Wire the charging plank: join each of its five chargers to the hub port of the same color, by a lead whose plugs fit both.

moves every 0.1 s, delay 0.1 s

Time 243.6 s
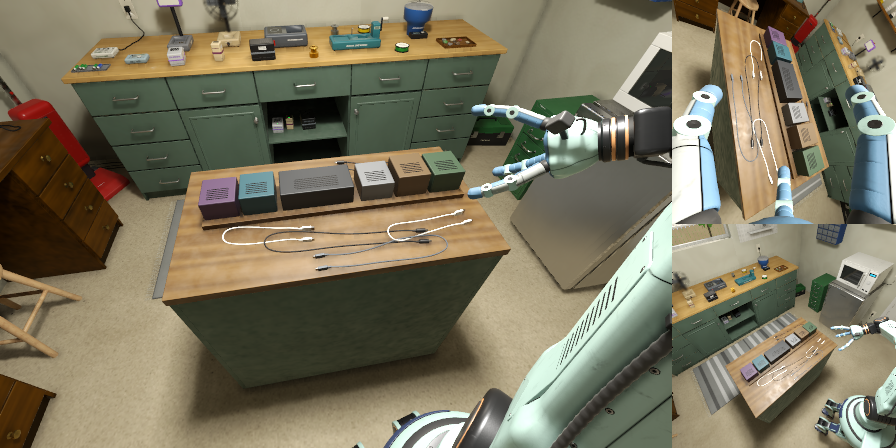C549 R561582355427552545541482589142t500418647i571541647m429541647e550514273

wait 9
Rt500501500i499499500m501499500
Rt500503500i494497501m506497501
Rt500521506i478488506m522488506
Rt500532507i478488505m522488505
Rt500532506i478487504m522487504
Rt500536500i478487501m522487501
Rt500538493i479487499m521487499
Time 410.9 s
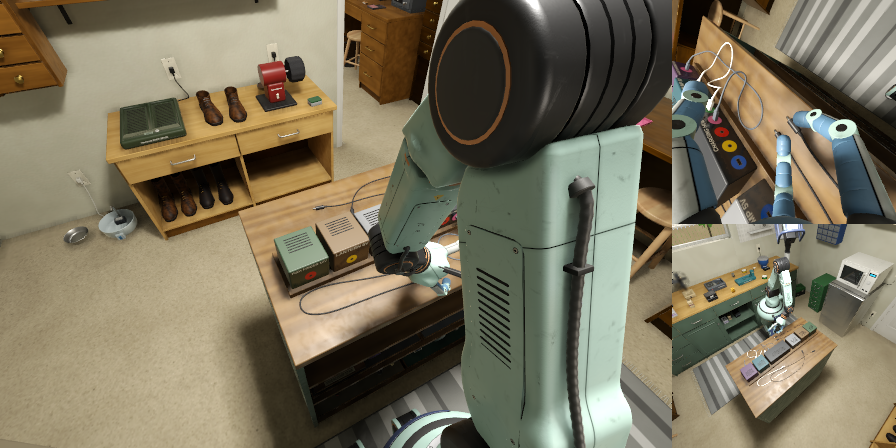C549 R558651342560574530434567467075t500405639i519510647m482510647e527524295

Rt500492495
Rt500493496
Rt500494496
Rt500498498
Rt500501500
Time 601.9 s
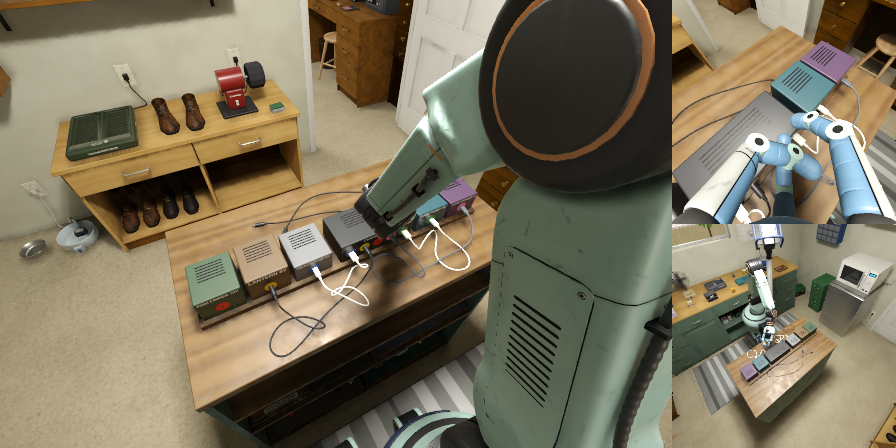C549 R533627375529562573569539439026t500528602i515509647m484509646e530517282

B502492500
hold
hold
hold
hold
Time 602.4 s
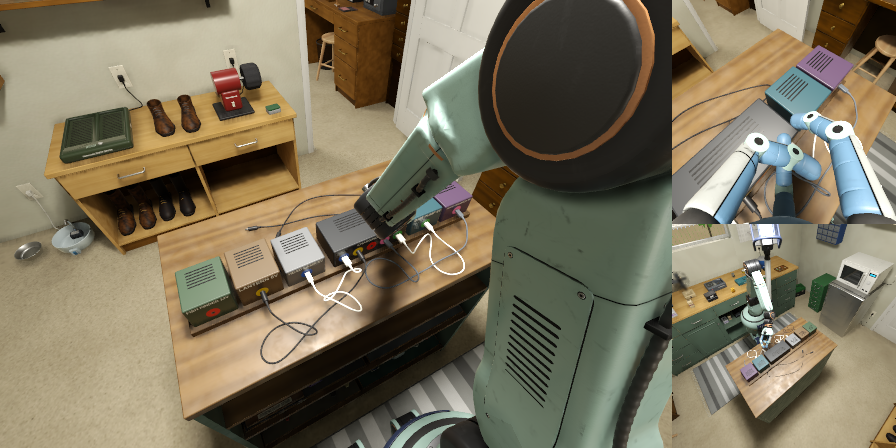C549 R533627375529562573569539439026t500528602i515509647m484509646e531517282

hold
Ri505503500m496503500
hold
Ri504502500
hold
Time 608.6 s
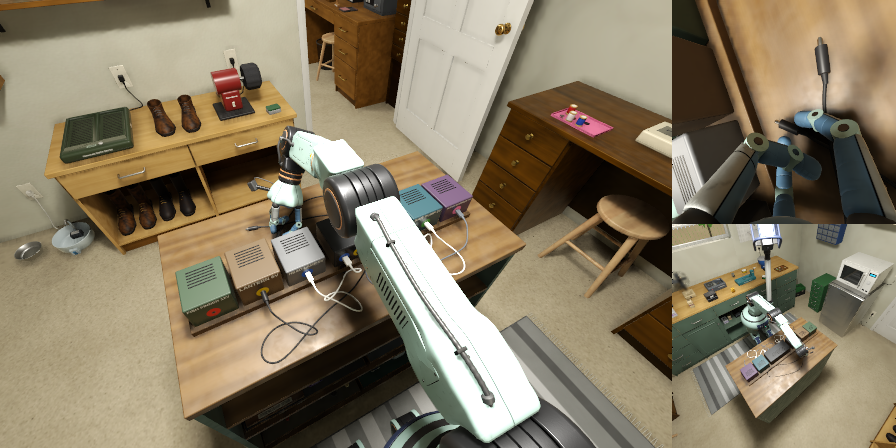C549 R455663382473585454542553573033t500528602i519511647m481512646e505589334

R500504500
R500500500i501501501m499500501
Ri501503501m499501502
Ri502504501m499502502
hold
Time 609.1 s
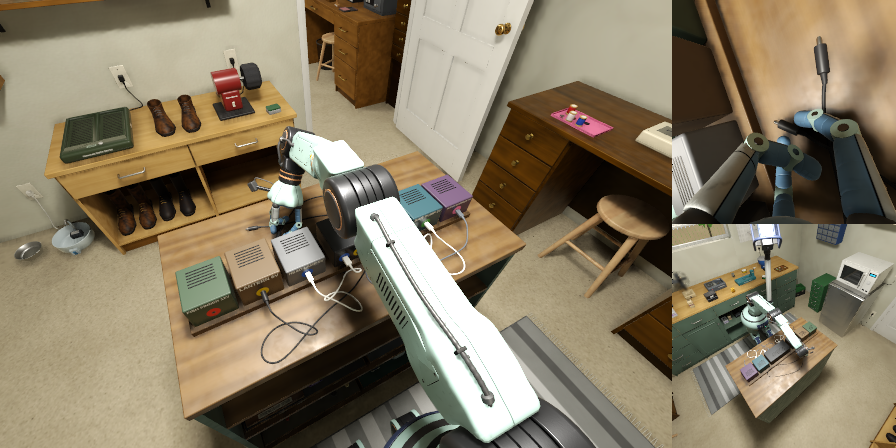C549 R455664382473585454542553574033t500529602i520511647m480511647e505589334

Rm499502500
Ri501502501
R499501500m499502499
Ri501501501
R500502500
Ri502500501m500499500
R500502499
Rm501499501
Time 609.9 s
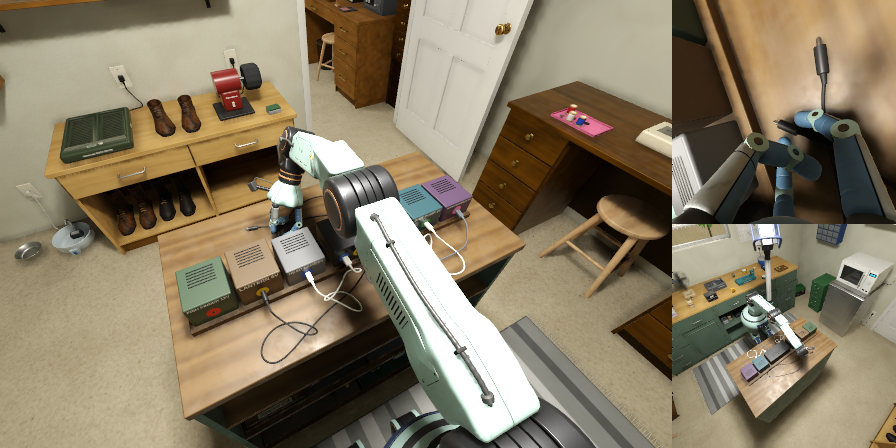C549 R455664382473585454542553574033t500529602i519511647m480512646e505589334

Ri502502501m501499502
Ri492496501m509495501
Ri490496501m509495501
Rm509496500
Ri494498500m510496500
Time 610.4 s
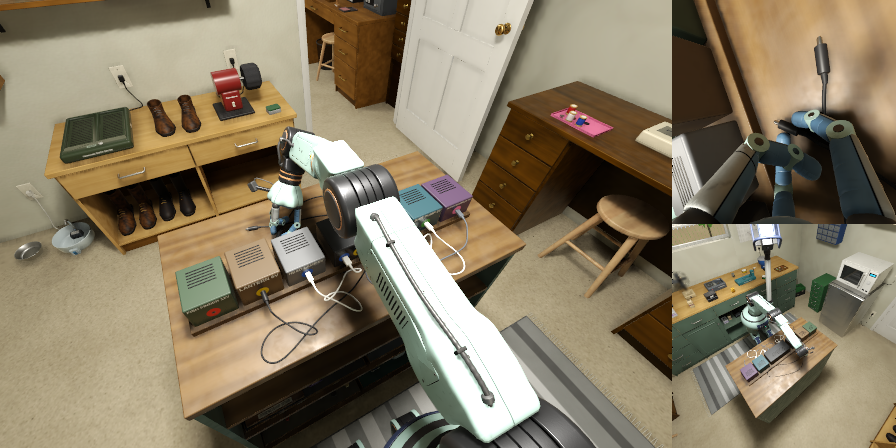C549 R455664382473585454542553574025t500529602i515508648m486508648e505589334

Rm512496497
Rm513496495
Rm512499493
Rm507504496
Rm502508498
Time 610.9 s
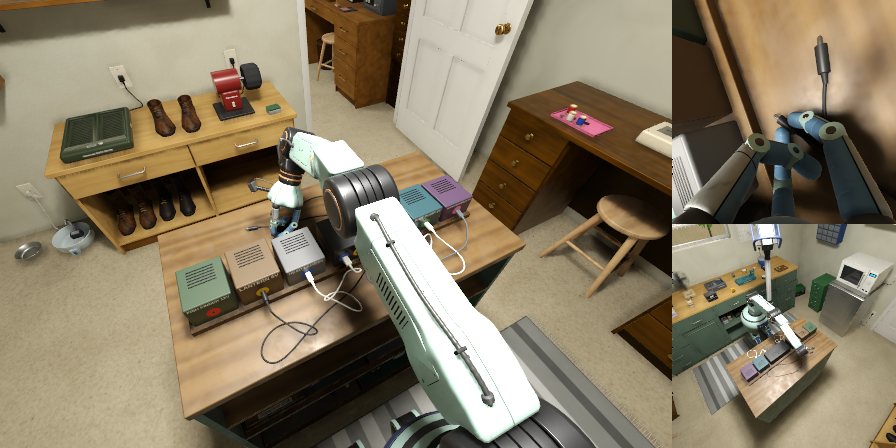C549 R455664382473585454542553574019t500528602i514506649m491503648e505589334

Rm499511498
Rm498511498
hold
hold
Rt500500498i495499499m503487500
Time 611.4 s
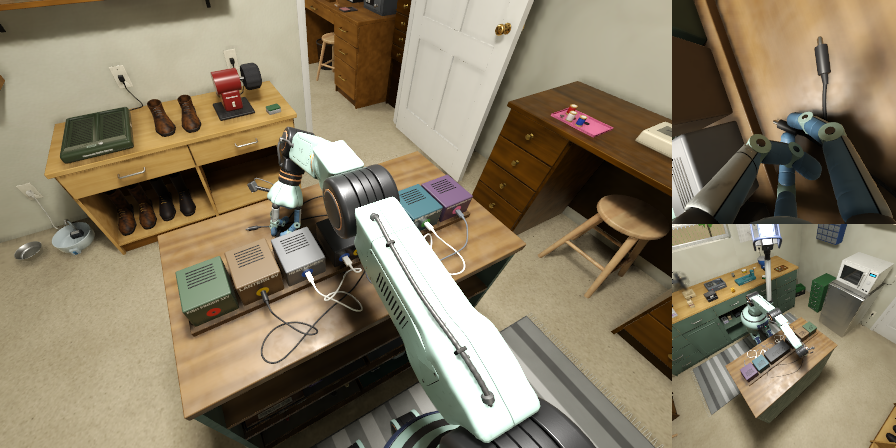C549 R455664382473585454542553574023t500528602i512506648m489512645e505589334

Ri494498499m502482500
Rt500500499i494498500m501481500
Rt500500501i494498500m503485499
Ri494498500m505496500
Rt500500502i495499499m507509501
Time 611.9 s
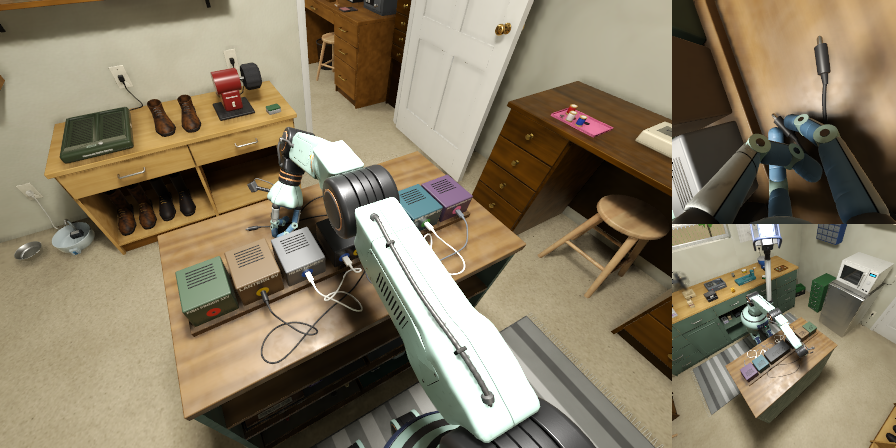C549 R455664382473585454542553573018t500529601i508503649m488494646e505589334

R500500501500502500500m504517500
R499499501499508500500m499519501
R499499502498514500500m499520500
R499499503498516501500t500500499m499519499
R500500503498516502500t500500498m504517497
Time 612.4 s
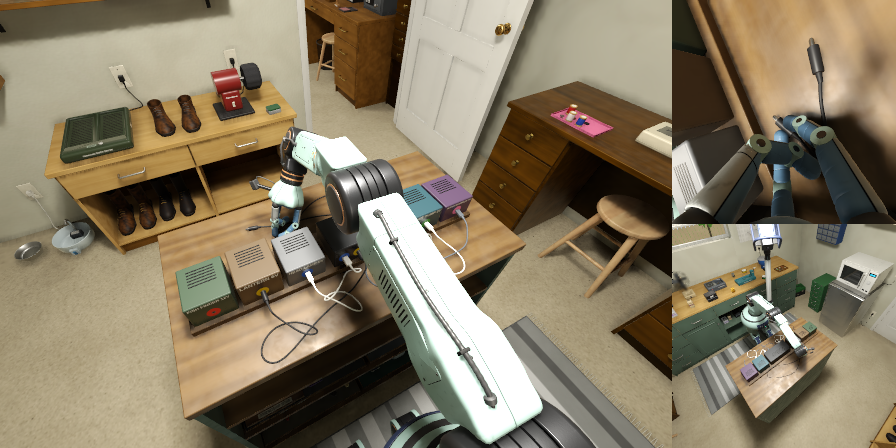C549 R454663382468584456550554567018t500528603i507503649m486506648e507585334

R500500503498517503500m508509496
R500500503498516503500m505488500
R499501503498516503500t500500501i499501500m500484502
R499502502498512502500i499502500m499485501
R500501500499505501500i499505500m502496500
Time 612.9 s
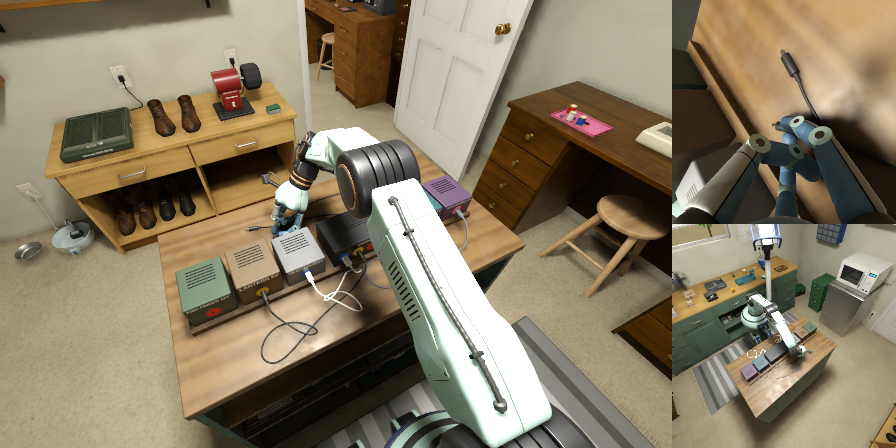C549 R453663384452580465565560547017t500529601i505500648m488510647e511576333

Ri499504501m503502501
R500500500m503502501
R500499500m502500501
R500496500t500500499i498503500
R500494500
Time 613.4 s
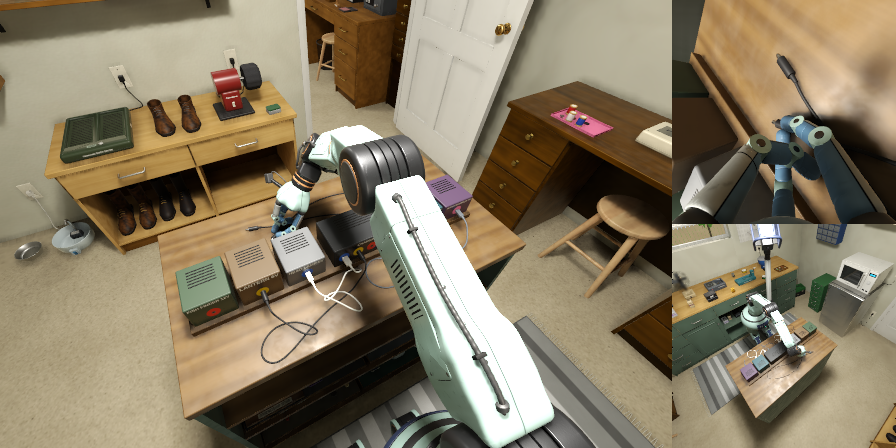C549 R454663384449579466566561543015t500528602i505501649m488506649e512575333

hold
Rm502498500
hold
Rt500500501
Rm501499499
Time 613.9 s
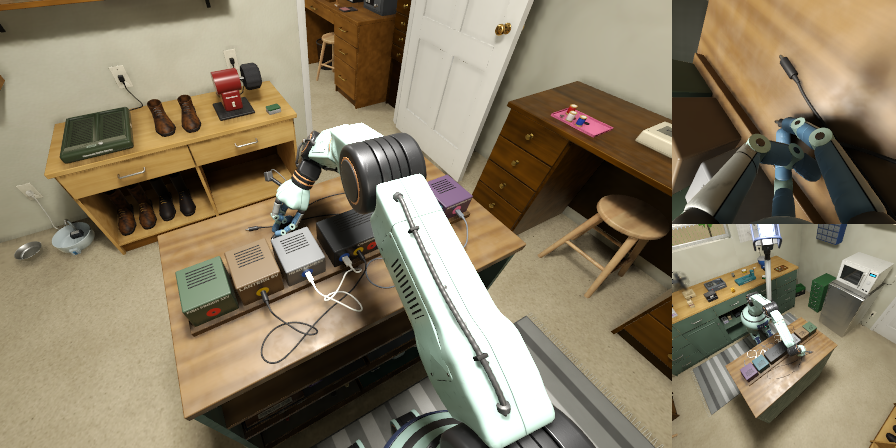C549 R454661384449579466566561544014t500529601i504503649m489505650e512574332

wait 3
Rt500500499
hold
hold
Ri509504501m492507500
hold
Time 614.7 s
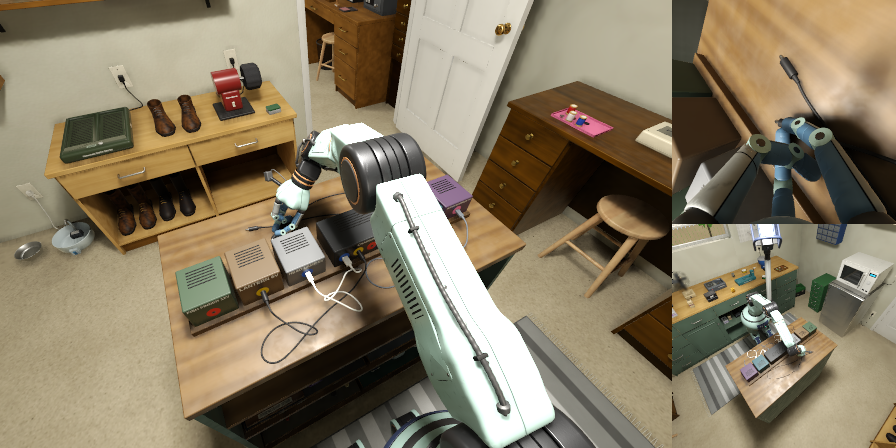C549 R454661384449579466566561544014t500529601i504504649m489504649e512574332

Rt500500501i509504500m492506499
Ri509505499m495503498
Ri509505499
Ri507504499
Ri504502498
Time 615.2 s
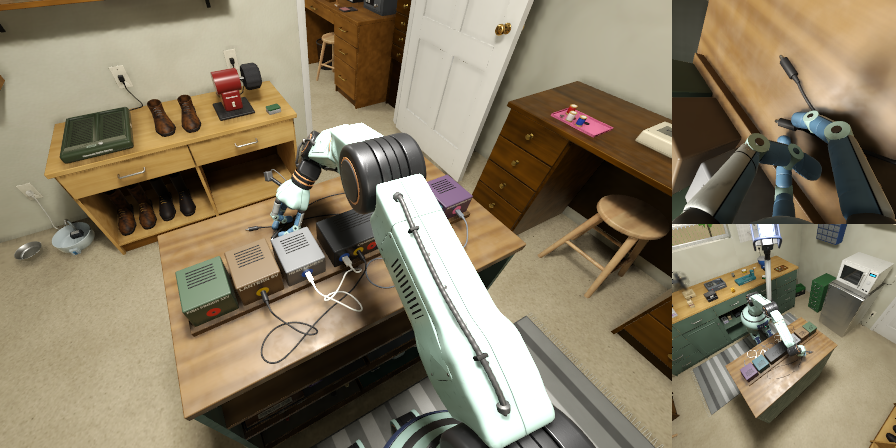C549 R454661384449579466566561544031t500529602i517510648m481511647e512574332

hold
hold
R499500500500498500500
R499500499500493500500
R498500499500489500500
